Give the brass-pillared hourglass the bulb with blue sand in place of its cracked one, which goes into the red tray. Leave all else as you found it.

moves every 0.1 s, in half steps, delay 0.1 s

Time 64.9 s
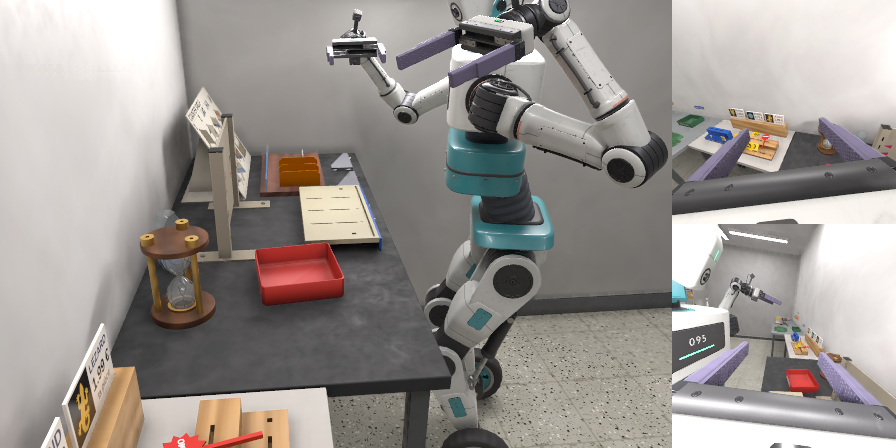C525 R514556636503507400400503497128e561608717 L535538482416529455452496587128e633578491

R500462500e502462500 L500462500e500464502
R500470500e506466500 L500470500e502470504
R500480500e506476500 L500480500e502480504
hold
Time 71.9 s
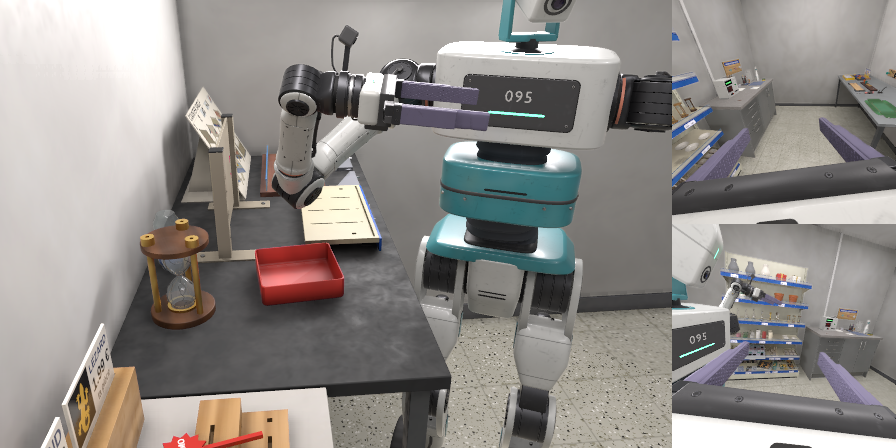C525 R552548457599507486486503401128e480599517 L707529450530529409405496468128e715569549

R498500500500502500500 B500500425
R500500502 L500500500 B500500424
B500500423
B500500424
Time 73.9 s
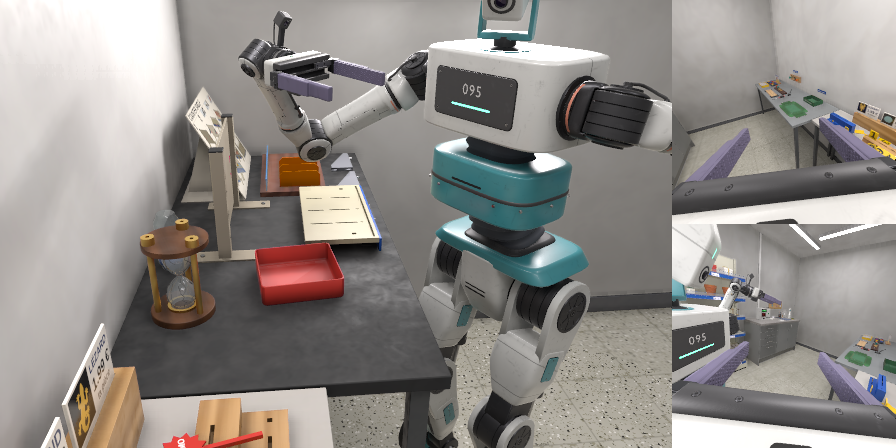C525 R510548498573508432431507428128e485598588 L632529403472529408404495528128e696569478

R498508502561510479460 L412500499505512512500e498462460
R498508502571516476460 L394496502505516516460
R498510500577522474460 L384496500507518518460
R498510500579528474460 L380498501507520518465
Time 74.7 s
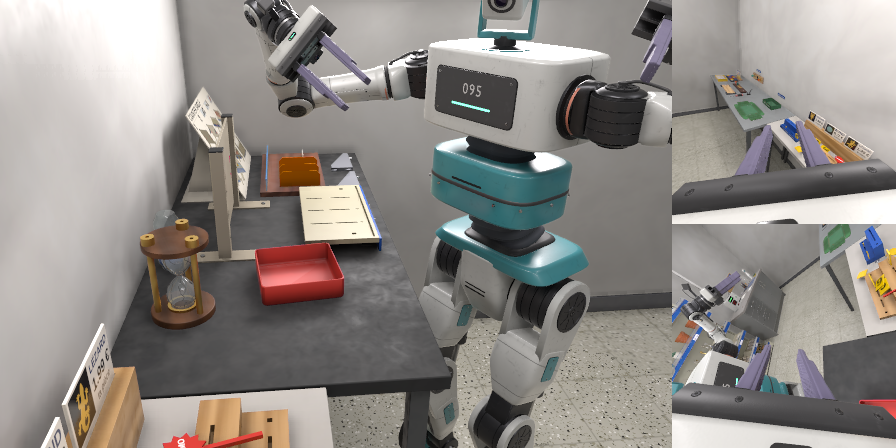C525 R509552498563551441437577499048e475570591 L588528404445528421417470547045e687551450

R492512500571552482500 L378496511513524521500
R488514501567556484500 L379498513515524523500
R486516501563560488500 L381500517517524523500e395540408
R484518501562564491500 L381504523519526523500e396548424
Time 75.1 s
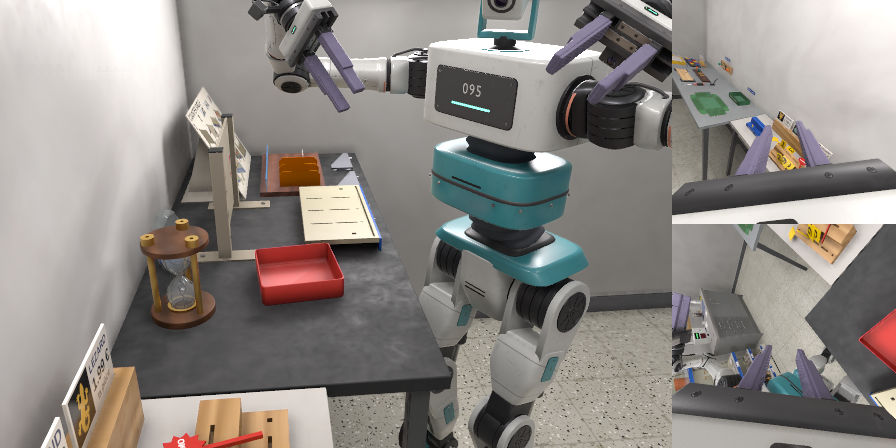C525 R507555498551572452460569561045e474555587 L561528406428525435433452556045e670551429

R484520501560566493500 L381508527523528525500e409546447
R482522501554570495500 L384516535525528525500
R478526503550572499500 L390524540525530523500
R474530503548574503500 L396532548525528521500
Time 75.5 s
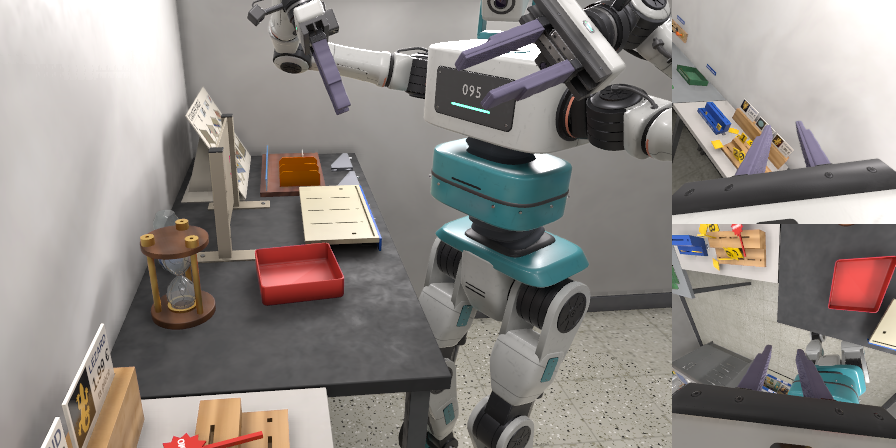C525 R503559498535588467504534594045e476543582 L535530412413521455455431557045e648561415

R474532501544576508500e517446479 L403542553527526519500
R470538502541580512500e521440485 L411552557527526517500
R468540504537578514500e529430488 L419558561525524515500
R470540506529570514500e527442488 L425562564523520513500
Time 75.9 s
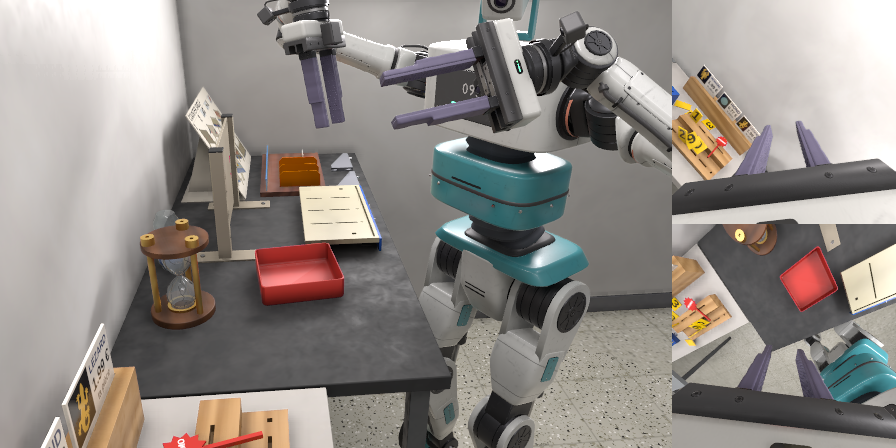C525 R497567499516598485557504582045e480532577 L513539423404515478476416548045e635572413

R472536504521560515500e523456487 L429564564523520509500
R480528503515542511500e519468489 L432568566520518507500
R488516503508526508500e514480491 L436570566518516507500
R494508502504512504500 L438572566516514505500
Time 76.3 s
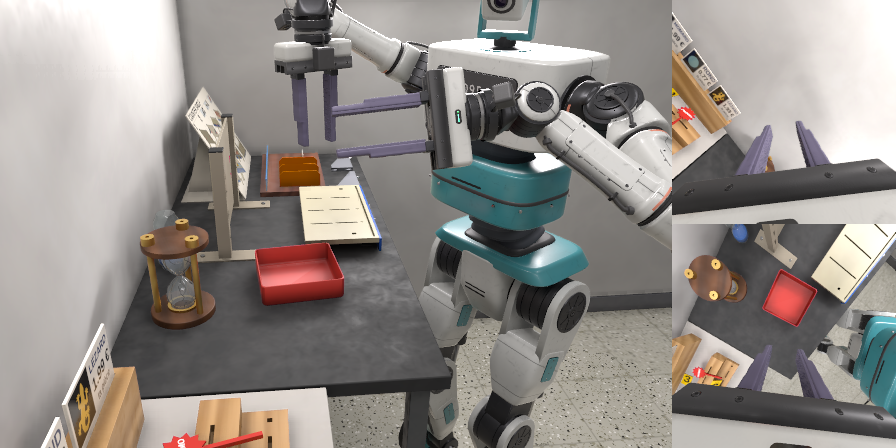C525 R491574500502600498587499550045e485521574 L497554438401510495489407535045e623586415

R498502500500504502500 L440572565516514503500
L442572567516512503500
L442574567514512503500e459560546
L444574565512512501500
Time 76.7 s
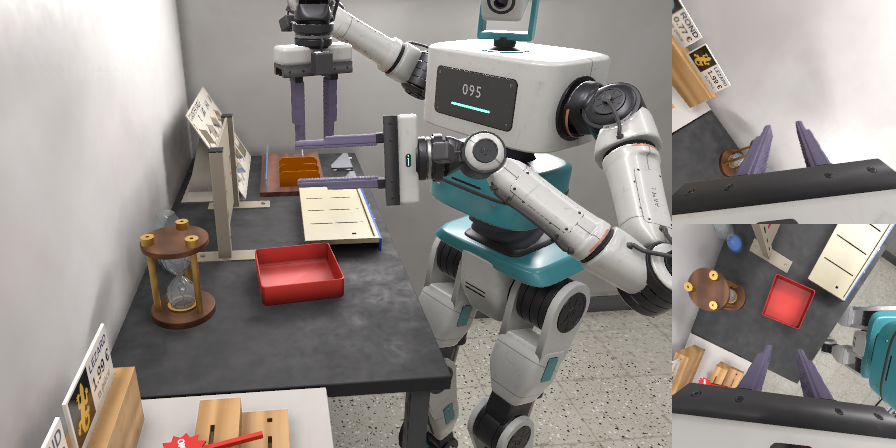C525 R490575500500600500590500544045e486520574 L484570452400506506496403524045e612603424

L444574565512510501500e460566568
L444576567514510501500e459574586
L444574565512510501500e463568594
L446574565510508501500e465550586
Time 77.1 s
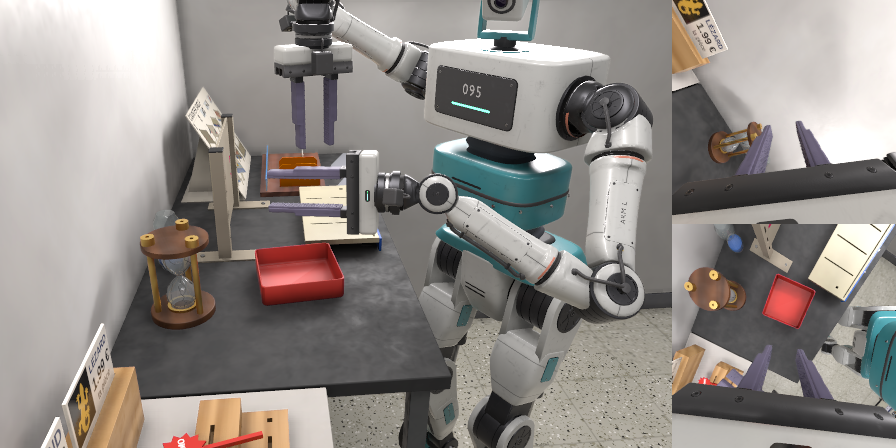C525 R490575500500600500590500544045e486520574 L471586467401504515499401514045e603617439

L446574565510508501500e466536576
L446574565510508499500
L446574565510508499500
L451566557508506500500e466502538
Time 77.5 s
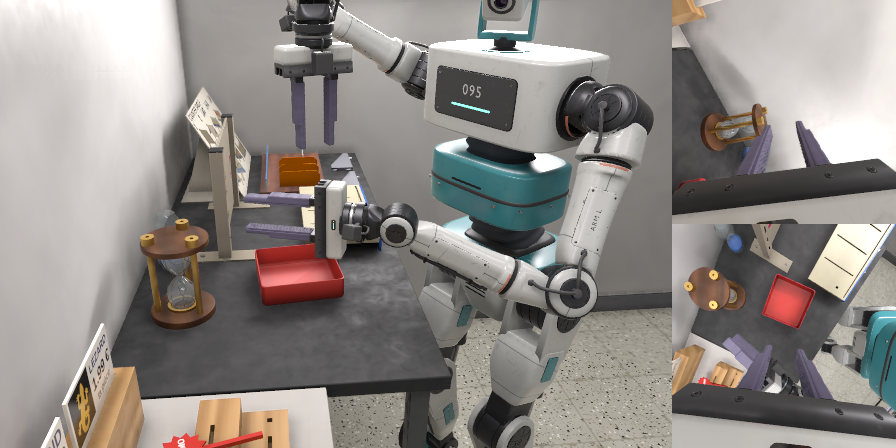C525 R490575500500600500590500544045e486520574 L459602482402501522500400506045e595625455

L461554546508506500500e469498528
L472536534e475494511
L483522519502502500500e484494503
L492512508e492496500
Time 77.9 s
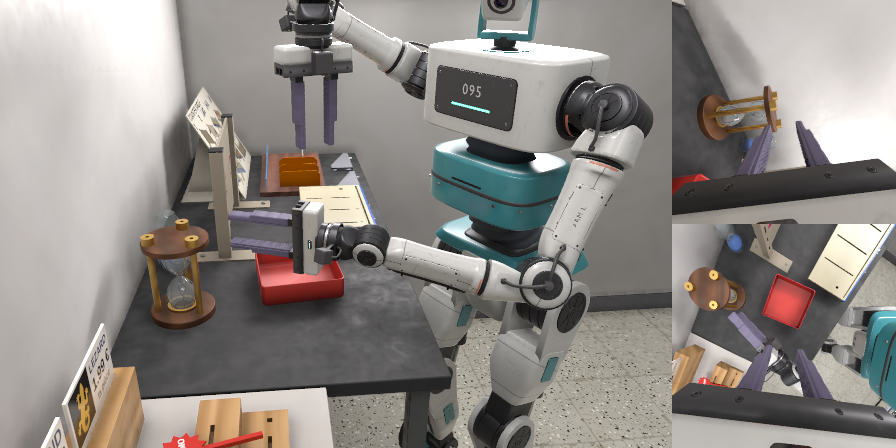C525 R490575500500600500590500544045e486520574 L450614493403500526501400501045e588624461

R500500500
hold
hold
hold
L490502505500500500497
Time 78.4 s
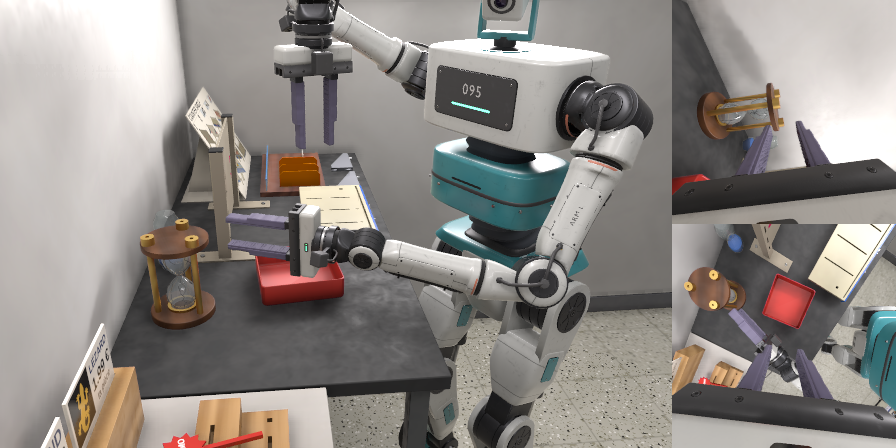C525 R490575500500600500590500544045e486520574 L449616494404500526500400500045e587624461

L475508511
L457516520
L445520525500502498500
L447518523
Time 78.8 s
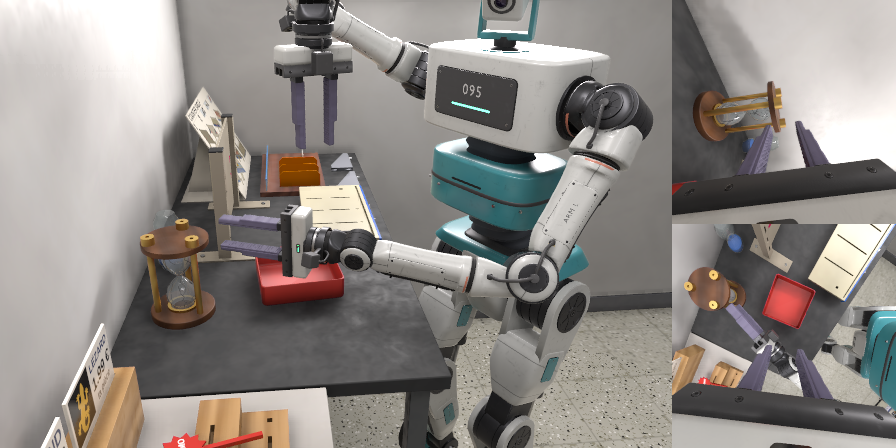C525 R490575500500600500590500544045e486520574 L444618496404499527501400500042e582622462

L455516517
L465514512
L472508508
L484504503
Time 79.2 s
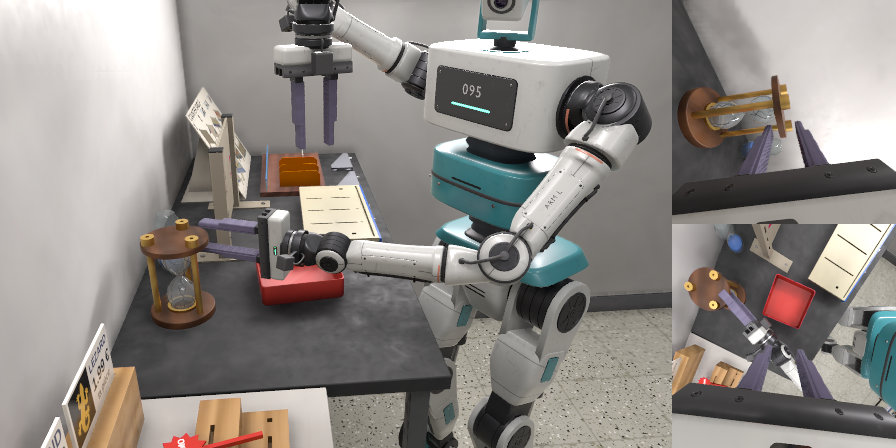C525 R490575500500600500590500544045e486520574 L433621500404500527500400500042e571614463

hold
L500500500
L500500500500500500460
hold
hold
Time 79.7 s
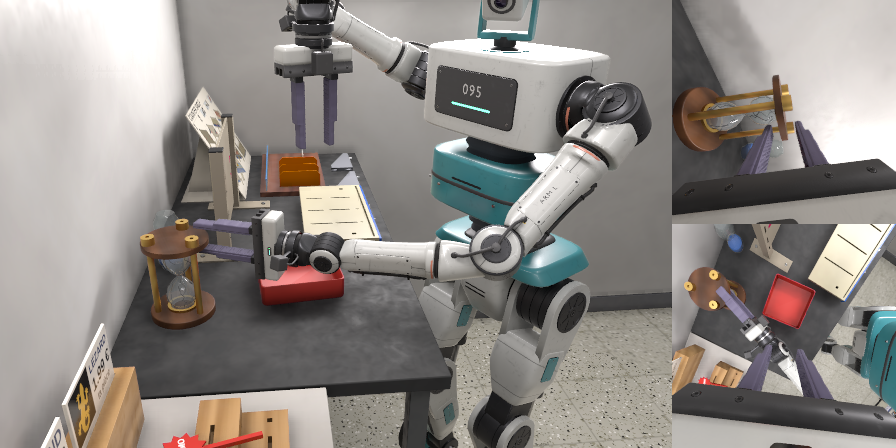C525 R490575500500600500590500544045e486520574 L431622501404500527500400500042e568612464

hold
hold
hold
hold
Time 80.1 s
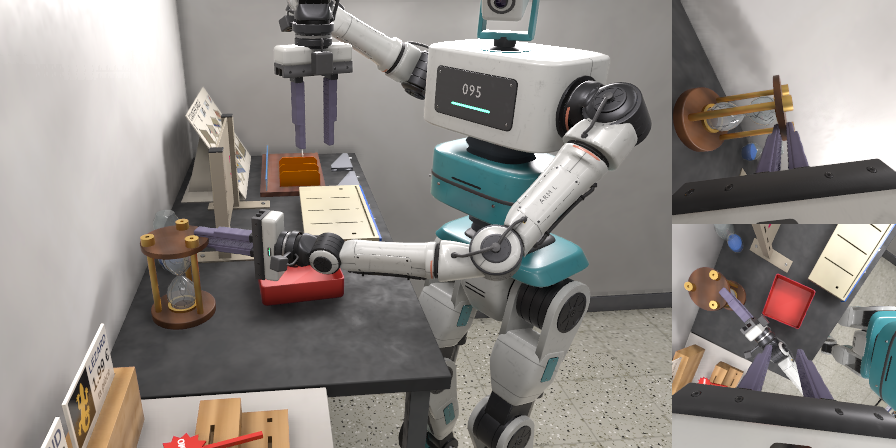C525 R490575500500600500590500544045e486520574 L431622501404500527500400500010e568612463

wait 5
L498486500
L500472500
L510452495
L525440489500502508500
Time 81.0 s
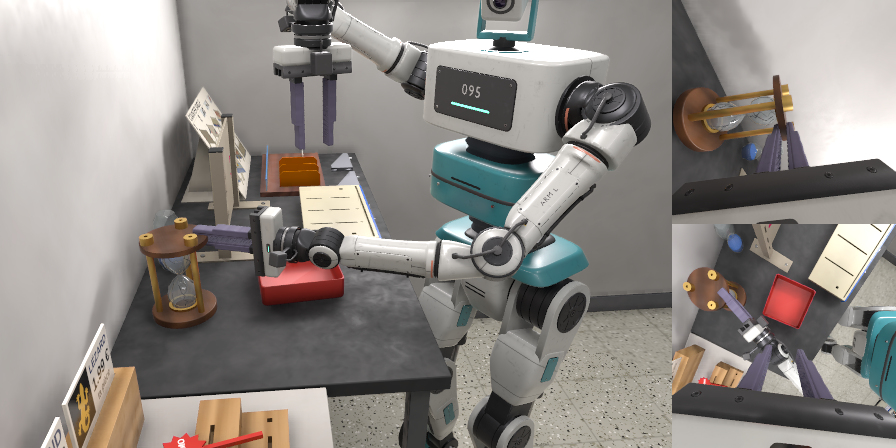C525 R490575500500600500590500544045e486520574 L431620500404503527497400500010e569612464

L551452473500506508500
L574474458500508506500
L585488449498510506500
L589492451498510506500
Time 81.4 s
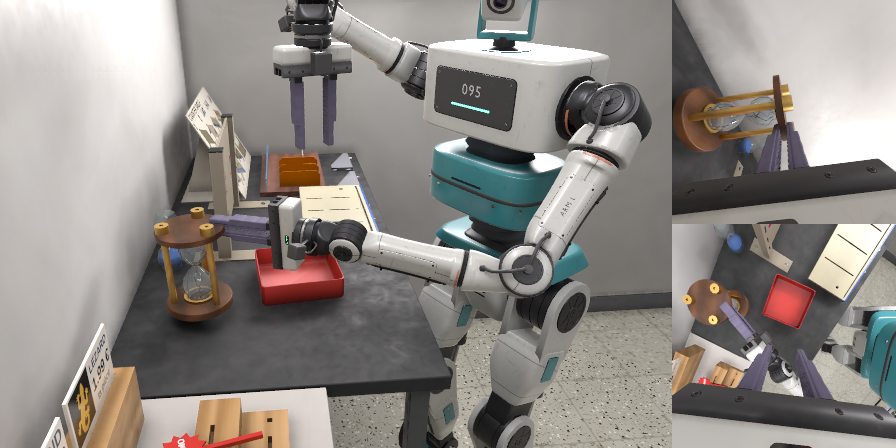C525 R490575500500600500590500544045e486520574 L444613493405502532498400500010e578616456

L591494451500510506500
R500502500 L594494457500510504500
R500510498 L598494466498510504500e573440414
R500522496 L601494482498510504500
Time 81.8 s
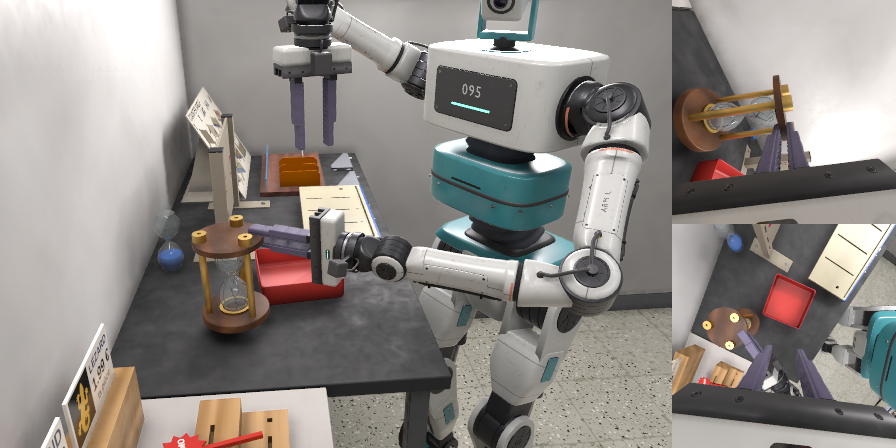C525 R490576499500600500590500544045e486520574 L464613483408502539498400500010e594608433

R498538494500502500500 L604494500500512506500
R495552490500504500500 L601494510500510506500
R493558488500504500500 L587504513500508504500
R495558488500504500500 L569518512500506504500
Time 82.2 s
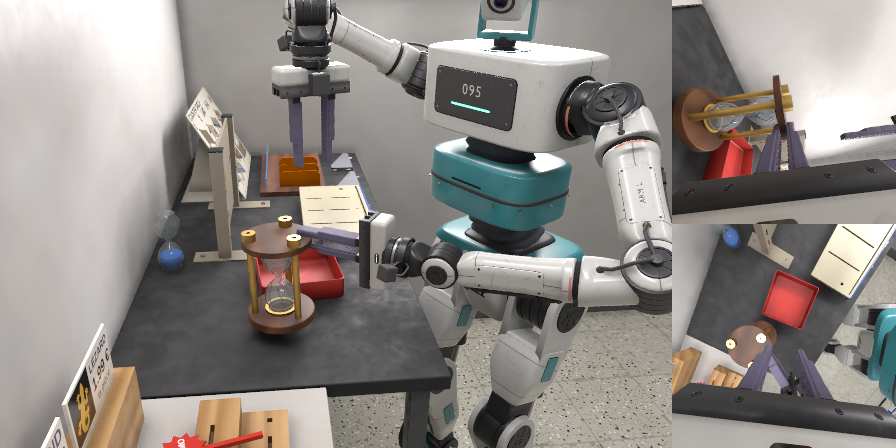C525 R489585498500600500590500543045e484523573 L486613483411502546498400500010e611599422

R495558488500504500500 L538528508500504506500
R495558488500504500500 L512534503
R493558488500504502500 L500526498
R493558488498506500500 L498516498
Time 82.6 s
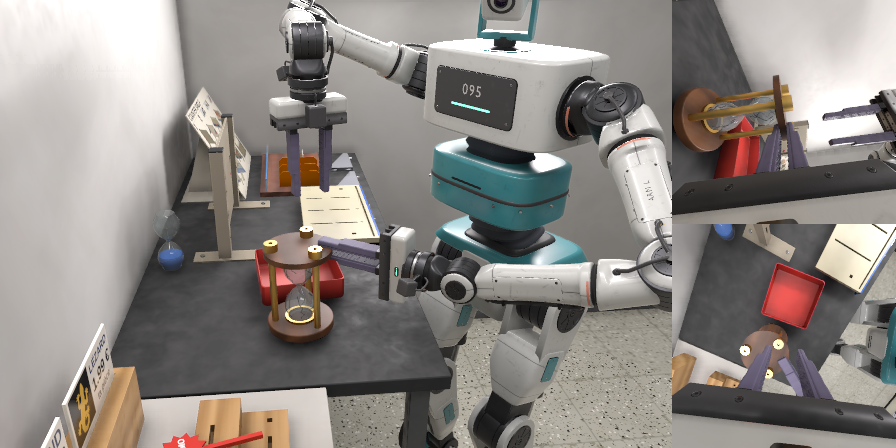C525 R488598495500600500592500540045e482529570 L493620485412501548499400500010e617597420

R495558490498506500500 L500506500
R495554490 L500502500
R495542490500502500500
R496528492
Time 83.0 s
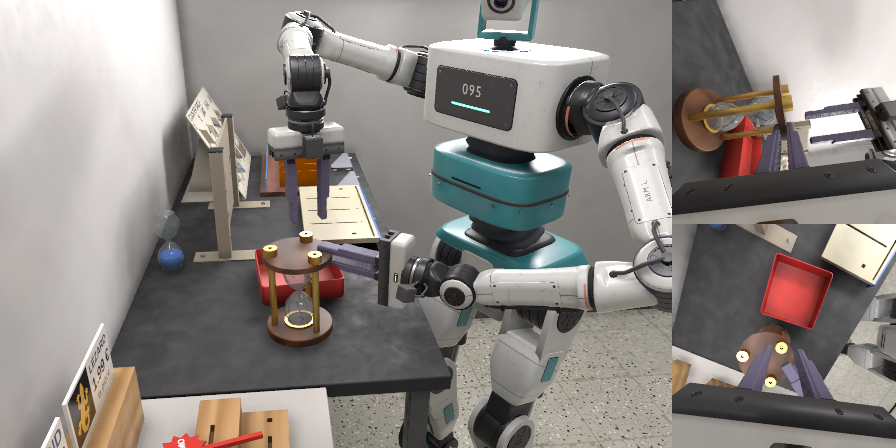C525 R487610493500600500593500537045e481534568 L493622485412500548500400500010e616597421

R498514498
hold
hold
hold
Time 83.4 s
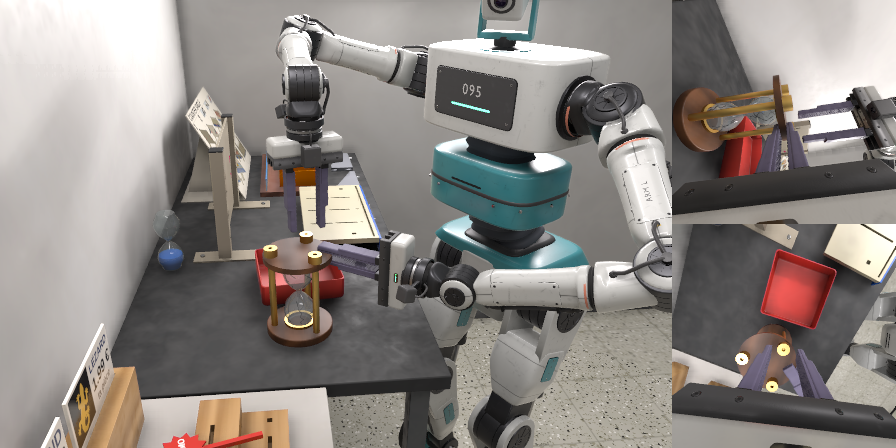C525 R486613492500600500593500537045e480536567 L493622485412500548500400500010e616597421

R500506500500502500490
R498512502
R498520502
R498522502
R498520502
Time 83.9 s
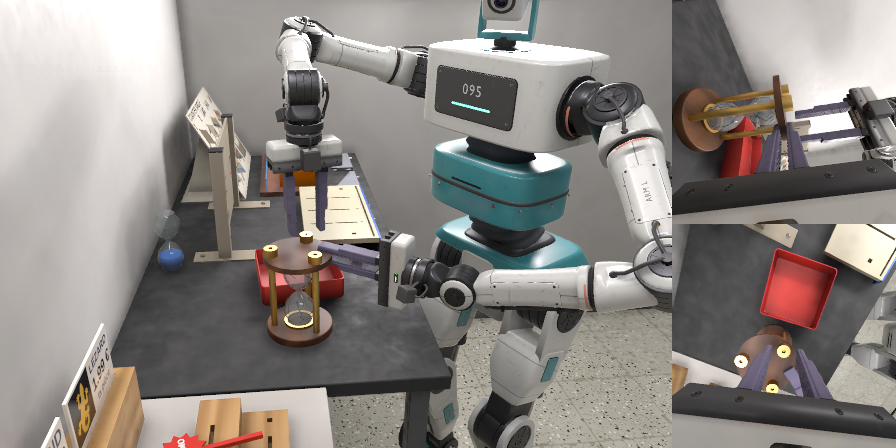C525 R486616492500600500593500536045e480538567 L493622485412500548500400500010e616598421

R498516500
hold
hold
R502500500500498500465
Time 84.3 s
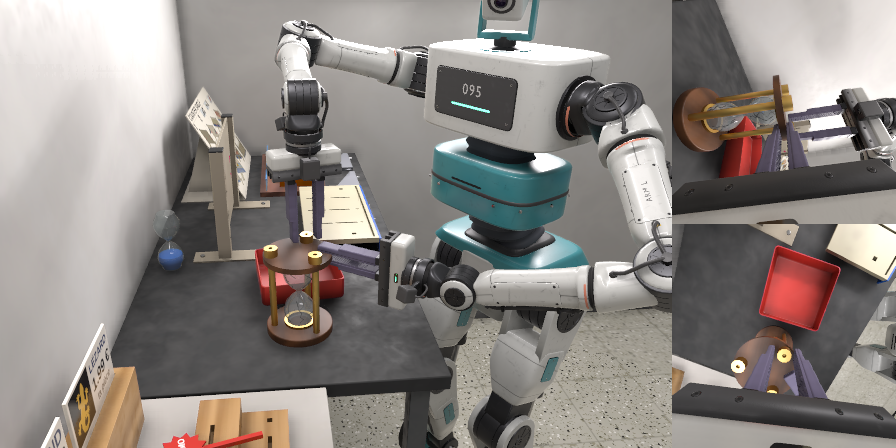C525 R486619492500600500593500536035e479539566 L493622485412500548500400500010e616598421

hold
R500500500
hold
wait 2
R500500500500454500500
